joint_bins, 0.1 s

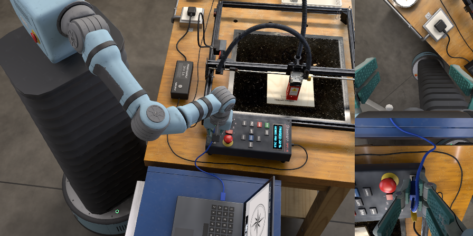R joints -17 71 92 77 -74 -45, 260 -480 963, -1 11 -99, -70 71 9, 11. L joints 69 0 46 0 -115 0, 546 215 1129, 0 0 -100, 0 -100 0, 120. Torso joints 496. Camera -248 -1059 2184, 31 48 -82, 80 -59 -5

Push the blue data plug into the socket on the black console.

110 139 132 136 152 130 0 137 126 106 126 139 130 255 128
